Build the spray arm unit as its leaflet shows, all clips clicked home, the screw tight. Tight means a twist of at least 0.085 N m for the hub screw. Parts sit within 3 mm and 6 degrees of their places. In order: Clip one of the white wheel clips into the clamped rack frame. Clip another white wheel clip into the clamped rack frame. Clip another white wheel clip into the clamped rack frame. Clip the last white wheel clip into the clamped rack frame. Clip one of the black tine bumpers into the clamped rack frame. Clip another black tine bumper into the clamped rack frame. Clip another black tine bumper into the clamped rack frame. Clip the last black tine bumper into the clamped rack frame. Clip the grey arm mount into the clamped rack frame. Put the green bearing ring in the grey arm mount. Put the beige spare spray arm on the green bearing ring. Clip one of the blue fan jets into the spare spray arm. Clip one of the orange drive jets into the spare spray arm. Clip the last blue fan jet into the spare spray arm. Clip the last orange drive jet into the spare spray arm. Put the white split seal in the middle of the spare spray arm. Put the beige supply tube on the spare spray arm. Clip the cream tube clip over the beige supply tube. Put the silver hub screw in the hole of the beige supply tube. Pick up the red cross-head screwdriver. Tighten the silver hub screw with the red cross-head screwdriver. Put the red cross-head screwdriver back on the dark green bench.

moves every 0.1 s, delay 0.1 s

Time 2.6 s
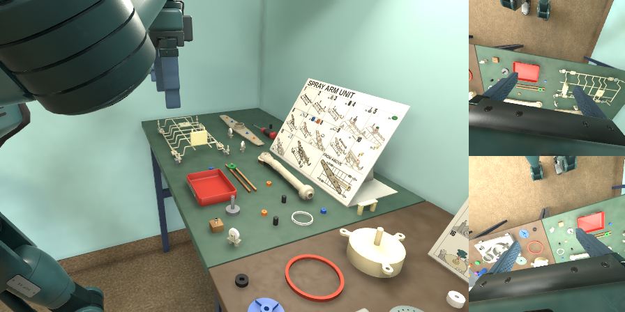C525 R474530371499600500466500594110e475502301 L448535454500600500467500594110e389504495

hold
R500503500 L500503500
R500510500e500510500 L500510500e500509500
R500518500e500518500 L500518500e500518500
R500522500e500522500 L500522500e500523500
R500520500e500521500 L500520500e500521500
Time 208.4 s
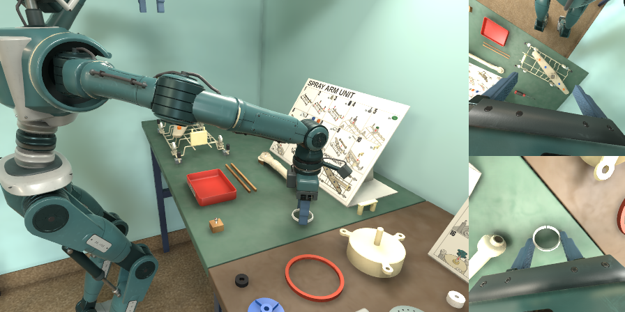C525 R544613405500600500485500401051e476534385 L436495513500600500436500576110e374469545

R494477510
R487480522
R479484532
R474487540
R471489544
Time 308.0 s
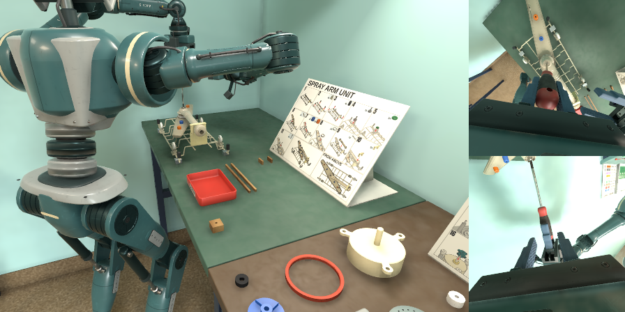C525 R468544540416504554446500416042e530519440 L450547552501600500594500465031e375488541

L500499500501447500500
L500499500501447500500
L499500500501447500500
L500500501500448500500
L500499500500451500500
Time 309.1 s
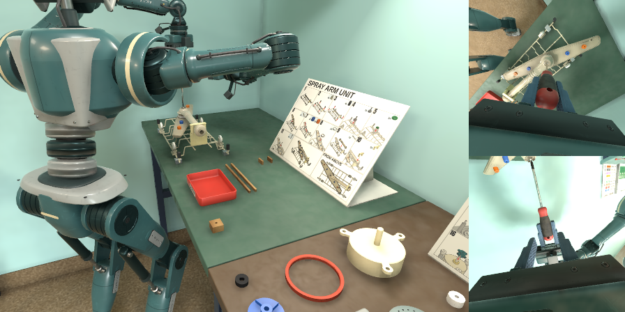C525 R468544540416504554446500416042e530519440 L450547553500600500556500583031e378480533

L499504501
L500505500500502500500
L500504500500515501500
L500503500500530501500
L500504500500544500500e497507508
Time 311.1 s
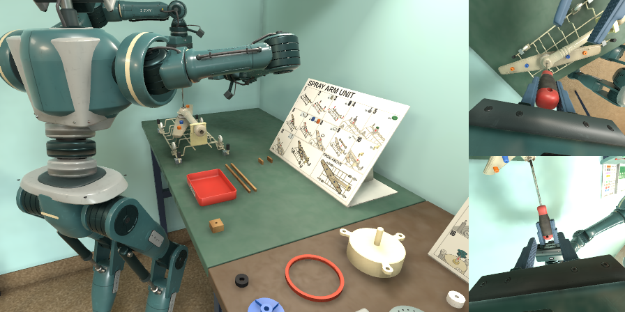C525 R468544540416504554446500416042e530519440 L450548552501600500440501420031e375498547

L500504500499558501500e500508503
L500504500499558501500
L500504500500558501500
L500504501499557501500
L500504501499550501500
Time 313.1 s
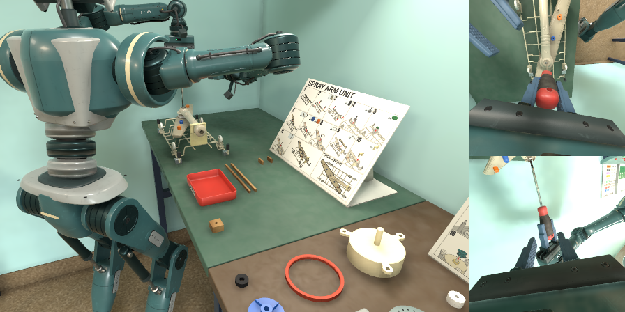C525 R468544540416504554446500416042e530519440 L450547553500600500402500481031e375500548

L500500500501447500500
L500499500501447500500
L500499500501448500500
L500500500501448499500
L500500500501447499500
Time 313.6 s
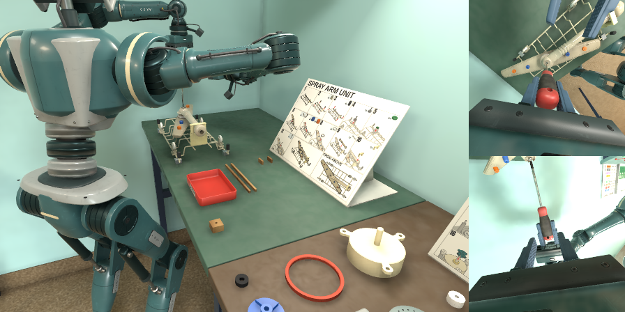C525 R468544540416504554446500416042e530519440 L450547553500600500468500405031e375495545

L500500500501447500500e500490494
L500500500500447500500
L500499500500447500500
L500500500501448500500e501489492
L500500500501448500500
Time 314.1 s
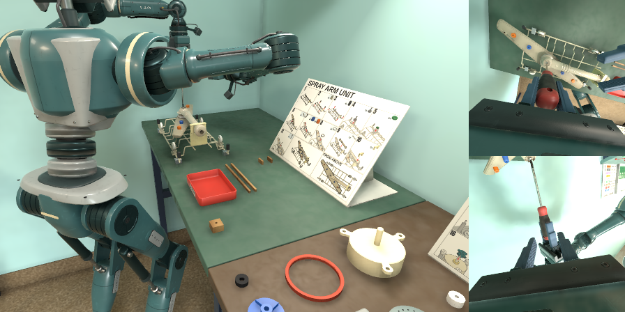C525 R468544540416504554446500416042e530519440 L450547553500600500552500415031e375492543

L500499500501448500500
L500499501501447500500
L500499501501447500500
L500500500501447500500
L500500500501447500500e502487488
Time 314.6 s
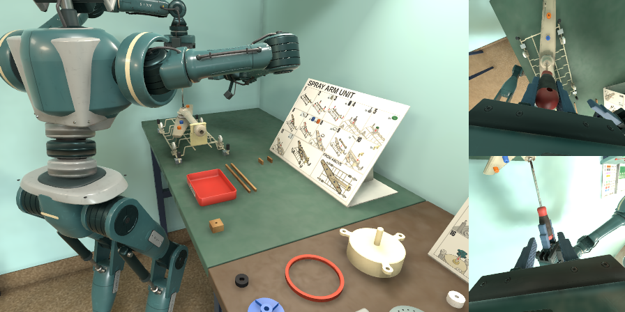C525 R468544540416504554446500416042e530519440 L450547553500600500600500503031e376485538

L499500500501447500500
L499499500501447500500
L500500500500451500500
L500500500500469499500
L500499500500488500500
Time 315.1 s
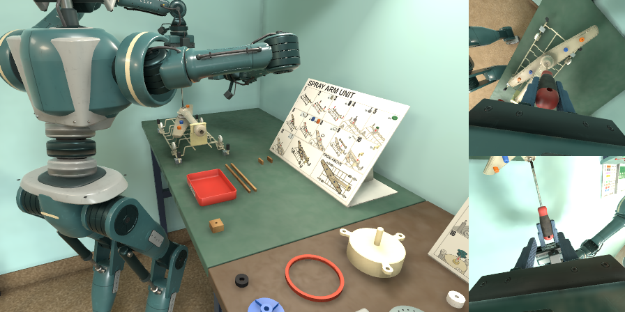C525 R468544540416504554446500416042e530519440 L450547553500600500559500581031e378480533

hold
L500500500500500500500
hold
hold
L500501500
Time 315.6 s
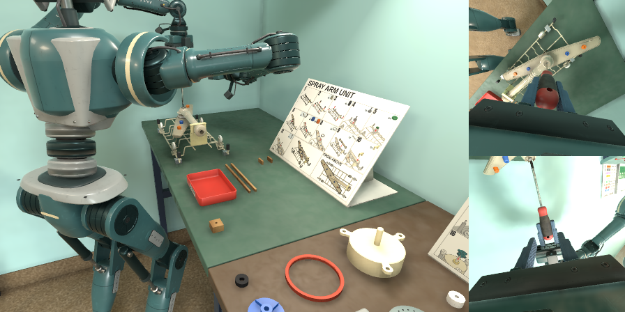C525 R468544540416504554446500416042e530519440 L450547553500600500555500583031e378480533

L500503499
L500504499
L500504500500503500500
L500503500500515500500
L500503500500530501500
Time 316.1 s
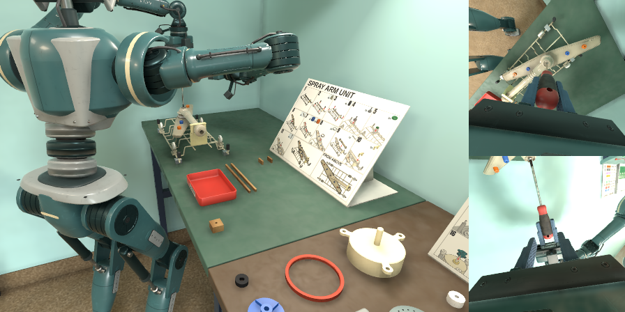C525 R468544540416504554446500416042e530519440 L450548553501600500558499581031e378481534

L500504500499544501500
L500504500499553501500
L499504500499557500500
L499504500499558500500
L500504500499558501500e498511509
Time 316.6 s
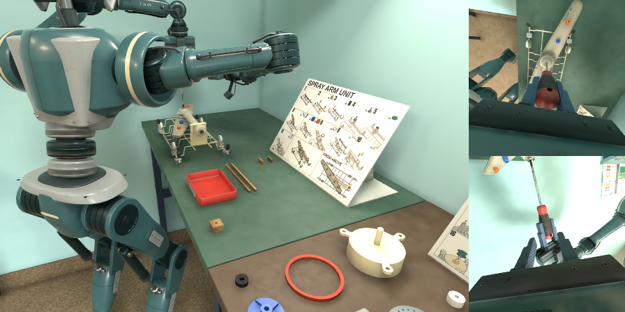C525 R468544540416504554446500416042e530519440 L450548552501600501600499508031e376486539

L500504500499558501500e500511507
L500504500499559501500e499512508
L500504500499558501500e498513509
L500504500499557500500e499512509
L500504500499558500500e498512508
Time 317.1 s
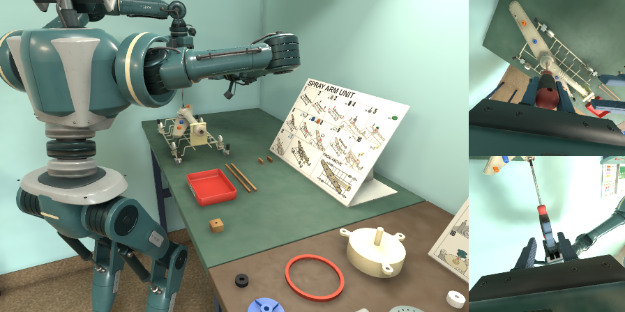C525 R468544540416504554446500416042e530519440 L450548552500600501558500418031e375492543

L500504500499558501500e499512507
L500504500499558501500e500512507
L500504501499559501500e499511507
L500504501499558500500e499510506
L500504501499558500500
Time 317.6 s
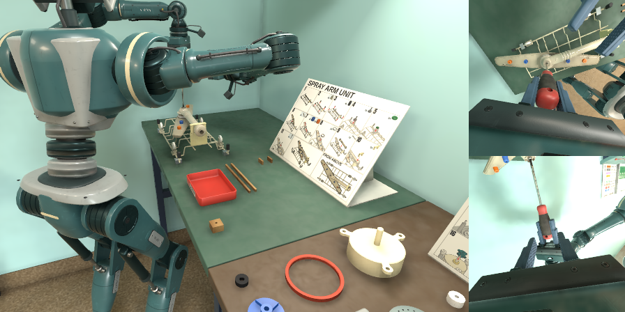C525 R468544540416504554446500416042e530519440 L450548552500600501458501409031e375496546

L500504500499558501500
L500504500499558501500
L500504500499558500500
L500504501499558500500
L500504501499557501500
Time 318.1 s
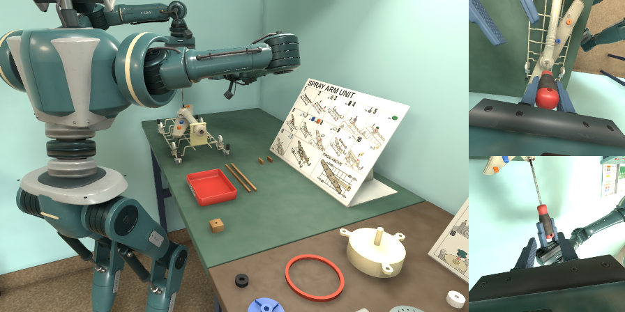C525 R468544540416504554446500416042e530519440 L450548552501600501400501490031e375502549

L500504501499550501500
L500504500499541501500e500503501
L500504500499524500500e500501501
Le500502501
hold
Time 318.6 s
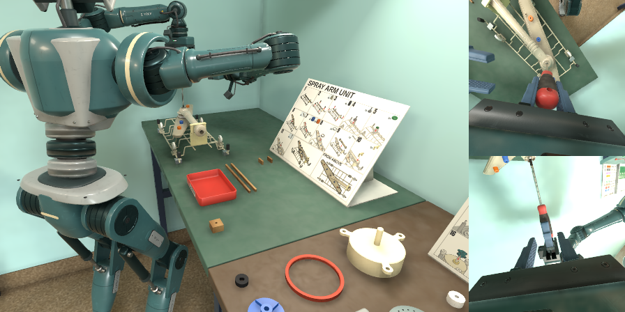C525 R468544540416504554446500416042e530519440 L450548552500600500416500554031e375503549

hold
L500502500500496500500
L500500500500493500500
L500498500500493500500
L500496500500491500500
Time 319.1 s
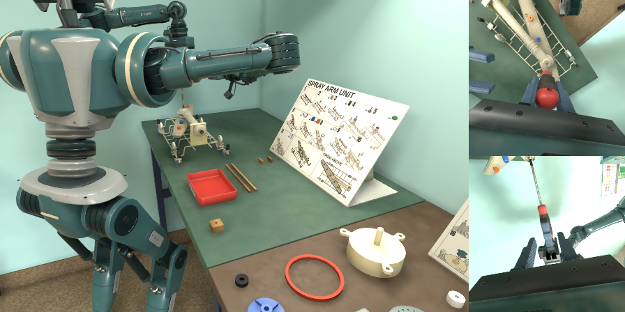C525 R468544540416504554446500416042e530519440 L450548552500600500414500551031e375503549

L500497500500476500500
L500499500501459500500
L500500500501449500500
L500499500501448499500
L500499500501447499500
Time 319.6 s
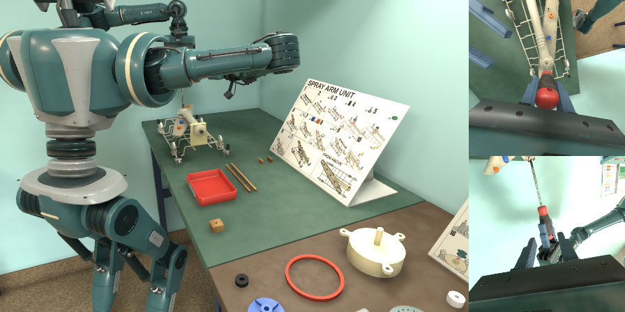C525 R468544540416504554446500416042e530519440 L450547552500600500400500491031e375500548

L500500500500446500500e499491496
L500500500500447500500
L500500500501447499500
L500500500501448499500
L500499500501448500500
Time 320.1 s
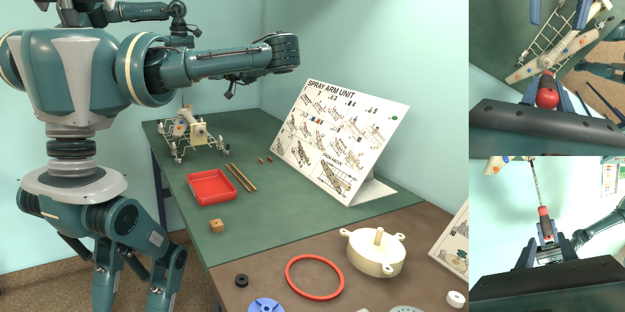C525 R468544540416504554446500416042e530519440 L450547552500600500443500418031e375497546

L500500500501447500500
L500499500501447500500e501488493
L500500500500446500500
L500499500501447500500
L500500500501448500500
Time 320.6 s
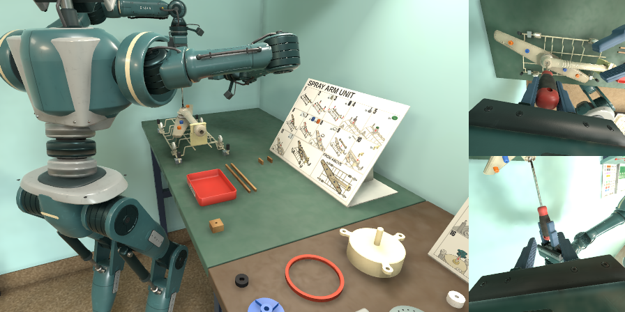C525 R468544540416504554446500416042e530519440 L450547552500600500535500406031e375492544

L500500500501447500500
L500500500501447499500
L500499500501447499500e501488490
L500499500501447500500
L500499500500448500500
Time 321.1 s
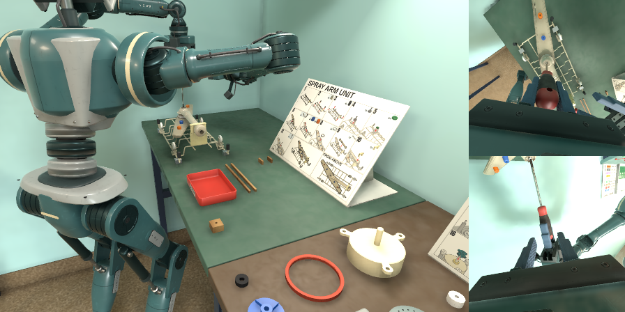C525 R468544540416504554446500416042e530520440 L450547553501600500599499484031e376486539

L500500500500448500500
L499500501501448500500
L500500501501447500500
L500499500501450500500
L500499500500468500500
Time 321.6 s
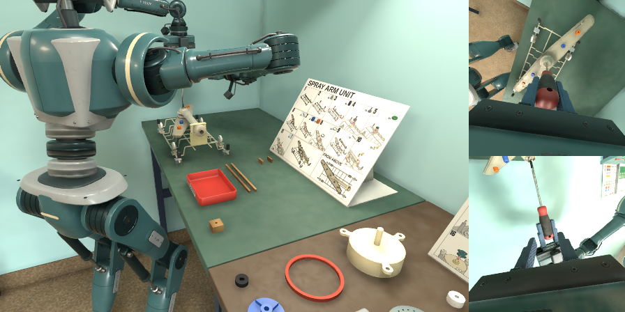C525 R468544540416504554446500416042e530519440 L450547553500600500577499564031e377482535

hold
hold
hold
L499502500
L499503500
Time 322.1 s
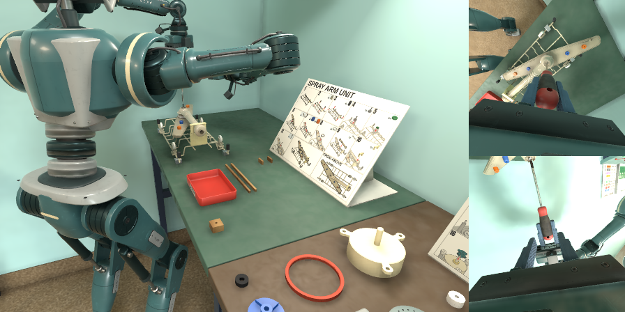C525 R468544540416504554446500416042e530519440 L450547553500600500556500583031e378481533

L499504500
L500504500500502500500
L500504500500512501500
L500503500500525501500
L500503500500536501500e498505506
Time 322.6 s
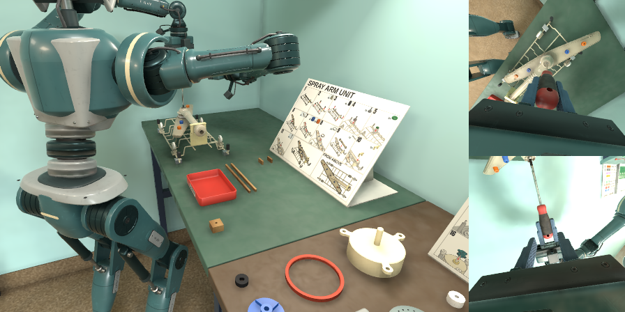C525 R468544540416504554446500416042e530519440 L450548553501600500565499576031e377481534

L499503500499544500500
L499503500499547501500
L500503500499547501500
L500503500499542501500
L500503500500535500500
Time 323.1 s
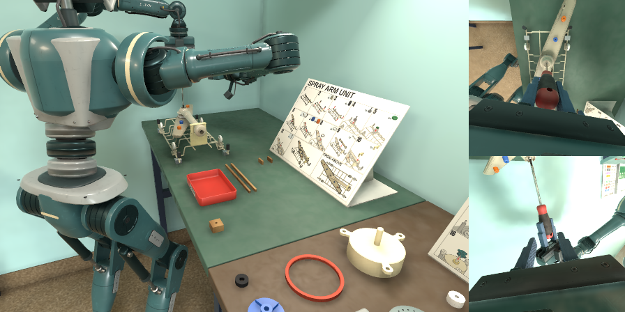C525 R468544540416504554446500416042e530519440 L450548553500600500600500509031e376485538

L499503500500527500500
L500503500500522500500
L500503500499524501500
L500503500499527501500e501504502
L500503500499529501500
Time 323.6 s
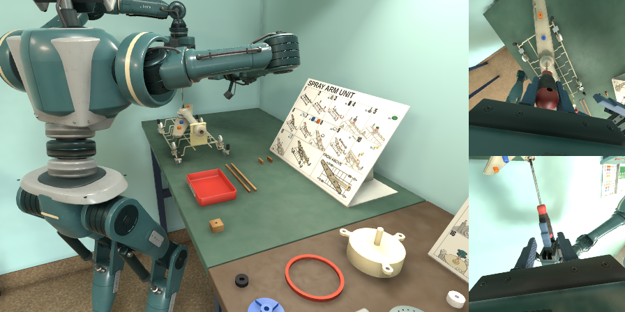C525 R468544540416504554446500416042e530519440 L450548553500600500590500457031e375489541

L500503500500529500500
L499504500500529500500
L499504500499528500500
L500504501499529501500
L500504500500528501500
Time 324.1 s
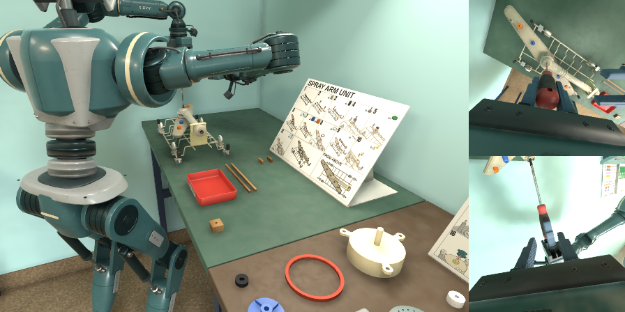C525 R468544540416504554446500416042e530519440 L450548552501600500562500421031e375491543

L500500500500496500500
hold
hold
hold
hold
L500502500
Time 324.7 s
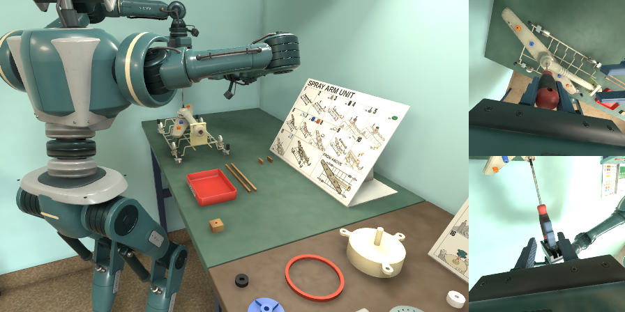C525 R468544540416504554446500416042e530519440 L450548553501600500560500420031e375491543

L500503500500502500500
L500503500500508500500
L500503500500514500500
L500503500500518500500
L500503501500517500500
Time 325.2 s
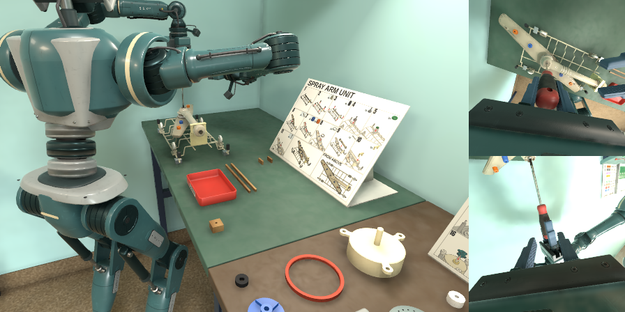C525 R468544540416504554446500416042e530519440 L450548552501600500549500413031e375492544

L500503501500512500500
hold
hold
hold
hold
L500503501500497500500
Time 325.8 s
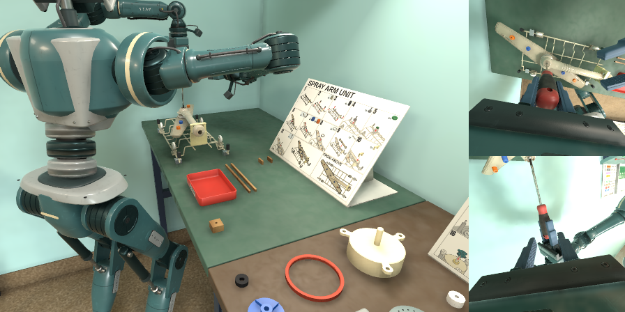C525 R468544540416504554446500416042e530519440 L450548552501600500537500407031e375493544

L500503501500494500500
L500503501500493500500
L500503500500493500500
hold
hold
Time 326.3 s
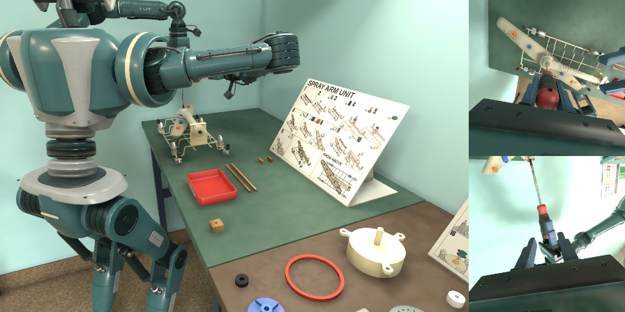C525 R468544540416504554446500416042e530519440 L450548552501600500546500411031e374493544

L500502501
L500500501
L500497500
L500494500500501500500
L500491500500511500500
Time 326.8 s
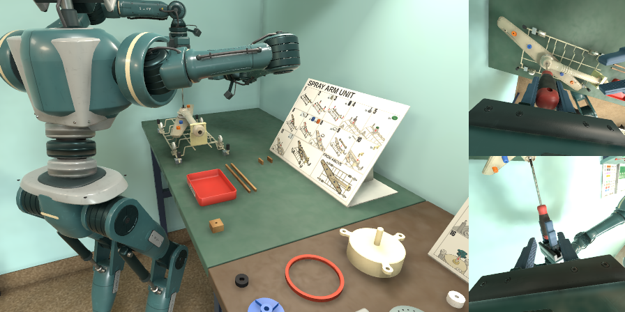C525 R468544540416504554446500416042e530519440 L450548553501600500546500411031e375493544

L500491499500522500500
L500492499500533500500
L500492499500539500500e501500500
L500491500500542500500
L500491499500542500500
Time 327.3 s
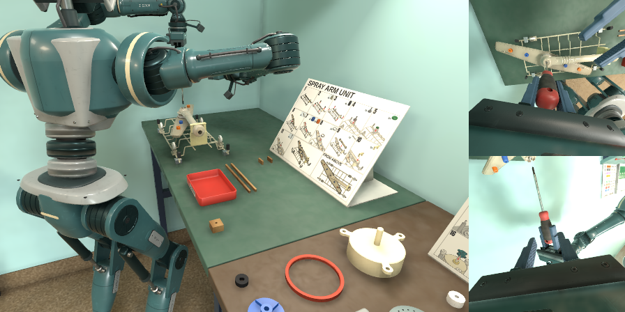C525 R468544540416504554446500416042e530519440 L450543552501600501489501401031e375493544

L500492499499537501500
L500492499499529501500
L500495499500517500500
L500498500
hold
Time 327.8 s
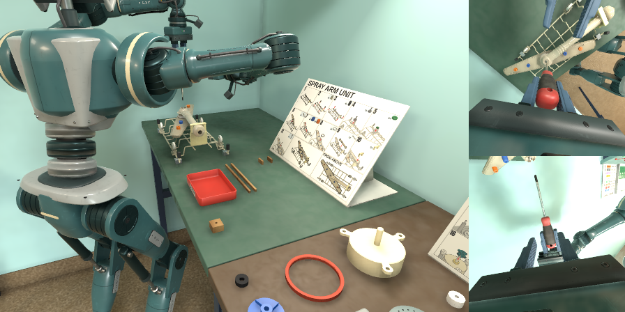C525 R468544540416504554446500416042e530519440 L450540552501600500448501415031e375494545

hold
R494500504 L500500500500495500500
R487501508 L500499499500490500500
R478502514 L499499500500487500500
R472502518 L499499500500488500500
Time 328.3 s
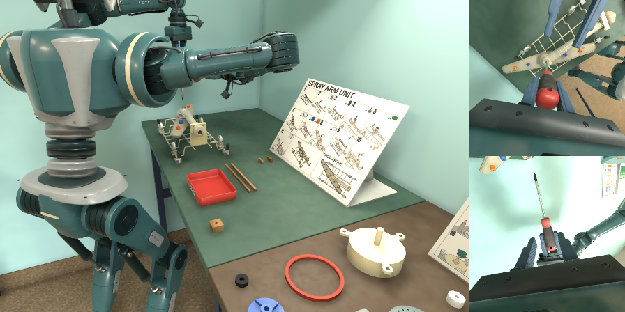C525 R463544543416504554446500416042e530519445 L450539552501600500459500409031e375493544

R468502520 L500500500500493500500
R469501519 L500500500
R475501516 L500500500500499500500
R482501512
R489501508
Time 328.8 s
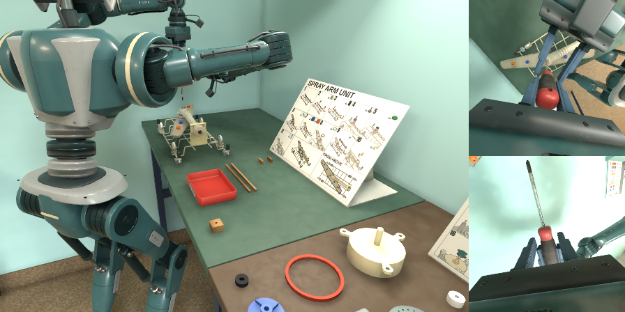C525 R449545552416505554446500416042e528519459 L450539552501600500465500406031e375493544

R493500505
hold
hold
hold
R500500499500500500460
R500500500500500500460
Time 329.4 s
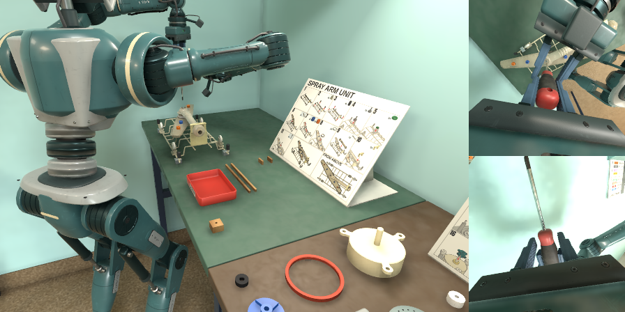C525 R447545553416505554446500416042e527520461 L450539552501600500465500406031e375493544

R500500500500500500460
hold
hold
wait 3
L500499500500500500521
hold
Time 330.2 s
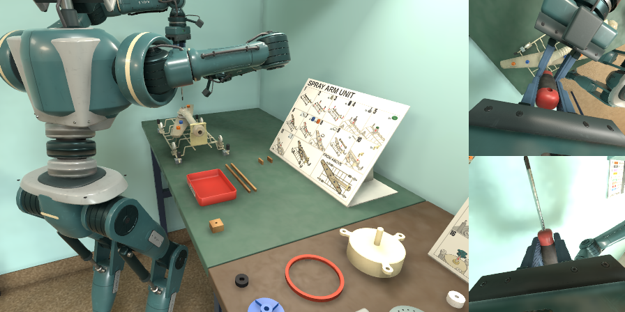C525 R447545553416505554446500416028e527520461 L450539552501600500465500406031e375493544

hold
hold
hold
hold
L500497500
L500491499
